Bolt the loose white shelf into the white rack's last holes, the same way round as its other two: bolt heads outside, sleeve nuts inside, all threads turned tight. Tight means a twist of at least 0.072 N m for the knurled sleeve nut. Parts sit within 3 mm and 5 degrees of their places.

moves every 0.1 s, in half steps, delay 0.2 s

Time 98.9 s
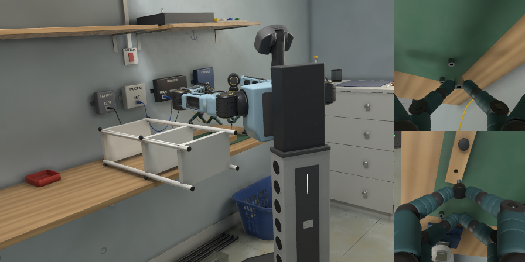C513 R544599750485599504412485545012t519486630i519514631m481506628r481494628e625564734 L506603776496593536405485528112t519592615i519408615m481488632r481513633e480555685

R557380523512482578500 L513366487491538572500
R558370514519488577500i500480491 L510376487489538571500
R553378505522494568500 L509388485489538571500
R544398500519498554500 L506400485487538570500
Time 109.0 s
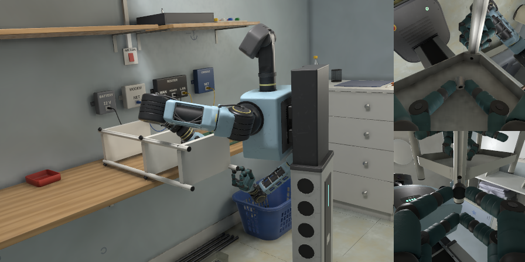C513 R535638634456430444448571452012t519486630i519514631m481506628r481494628e614624659 L510616626565575513557441558112t519592615i519408615m481489631r481514633e462546548

L528516516
L516508507505500496500
L507502502
hold
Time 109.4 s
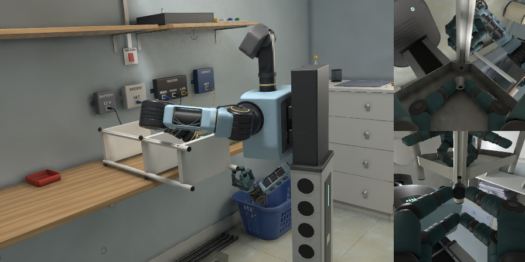C513 R535638634456430444448571452012t519486630i519514631m481506628r481494628e614624659 L514619628568572515554437555112t519592615i519408615m481489631r481514633e461551551

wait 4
R500500500
hold
hold
hold
Le502490506
Le508466516
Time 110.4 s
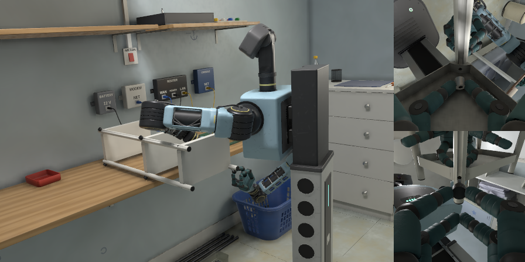C513 R535638634456430444448571452012t519486630i519514631m481506628r481494628e614624659 L514619628568571516554436555112t519592615i519408615m481489631r481514633e461551550

Le515442524
Le524424535
Le530420543
Le534422545
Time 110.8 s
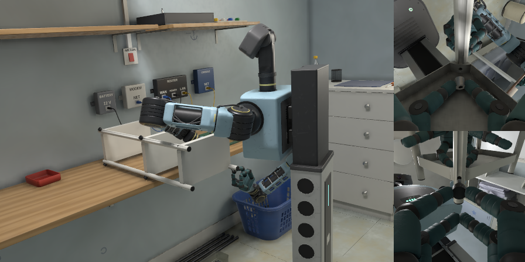C513 R535638634456430444448571452012t519486630i519514631m481506628r481494628e614624659 L515619628568571515554436555112t519592615i519408615m481489631r481514633e463544553

hold
hold
hold
hold
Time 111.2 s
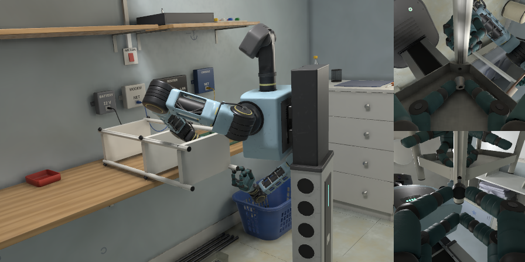C513 R535638634456430444448571452012t519486630i519514631m481506628r481494628e614624659 L515619628568571516554436555112t519592615i519408615m481489631r481514633e467535558

hold
R500498497499504498500 L503502500503500497500
R499496496499506496500 L503506500508500494500
R498494494 L506510501510500490500
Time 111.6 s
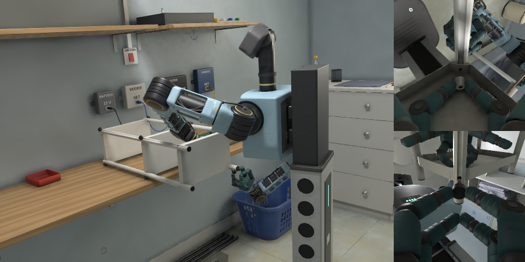C513 R535638634456430444448571452012t519486630i519514631m481506628r481494628e614623659 L514619628568571516554436555112t519592615i519408615m481489631r481514633e467534559

R498492494 L506510501511500488500
R498494494499502498500 L506510501511502488500
R499494496
L503504500506500495500
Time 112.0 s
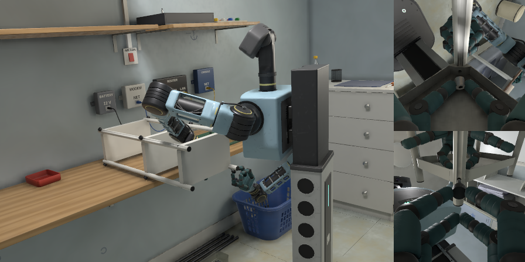C513 R534637634453430446448571453012t519486630i519514631m481506628r481494628e615623658 L515620629572566519550430551112t519592615i519408615m481489631r481514633e465539557

hold
hold
hold
R499498498
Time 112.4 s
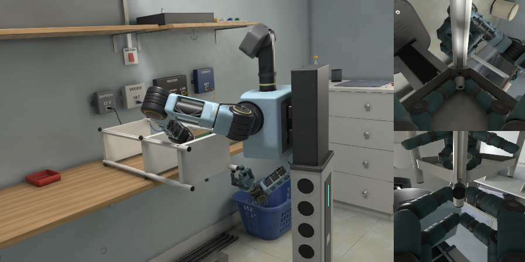C513 R534637633453430446448571453012t519486630i519514631m481506628r481494628e616623658 L515621629574564521549428549112t519592615i519408615m481489631r481514633e464541556

R497498497
R496496495
R495494494
R495492494
R496492493
R498494494
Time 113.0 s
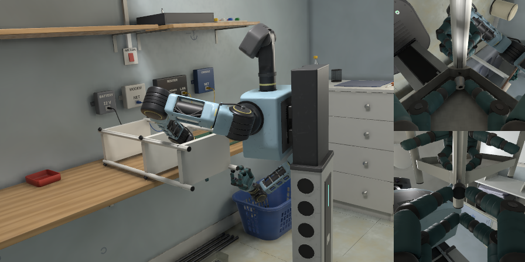C513 R533636633453430446448571453012t519486630i519514631m481506628r481494628e616623658 L515621629574564521549428549112t519592615i519408615m481489631r481514633e464541556

hold
hold
hold
R497496497
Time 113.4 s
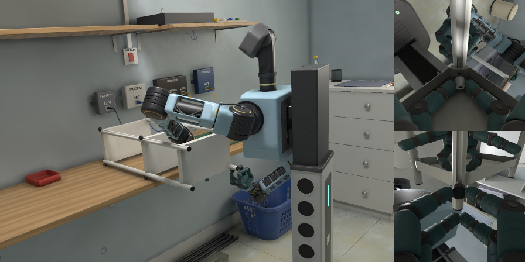C513 R533635632453430446448571453012t519486630i519514631m481506628r481494628e616623657 L515621629574564521549428549112t519592615i519408615m481489631r481514633e464541556

R495492494
R494488492
R494486489
R494488489
R494488489
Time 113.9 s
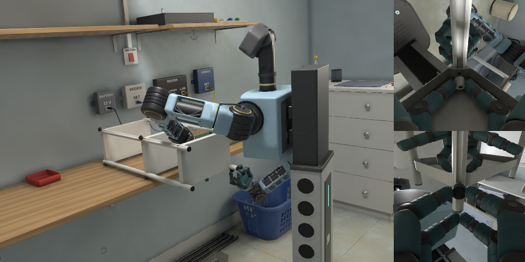C513 R532634631453430446448571453012t519486630i519514631m481506628r481494628e616623657 L515621629574564521549428549112t519592615i519408615m481489631r481514633e464541556

R494488492
R494490492
hold
hold
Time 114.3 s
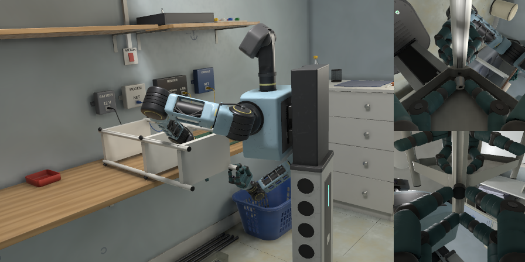C513 R531632630453430446448571453012t519486630i519514631m481506628r481494628e616623657 L515621629574564521549428549112t519592615i519408615m481489631r481514633e464541556

R500498497
hold
R502498499
hold
L503500497
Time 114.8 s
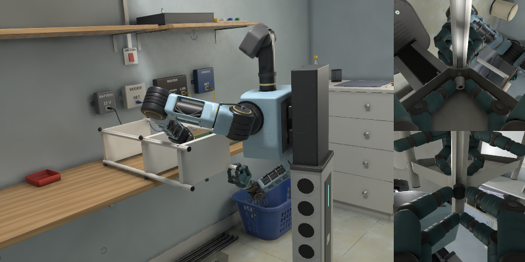C513 R530632630453430446448571453012t519486630i519514631m481506628r481494628e616623657 L515621629574564521549428549112t519592615i519408615m481489631r481514633e464541556

R502498499499500498500 L505502496502502499500
R500496497500502497500 L507504496500502497500
L509504498
L508504501
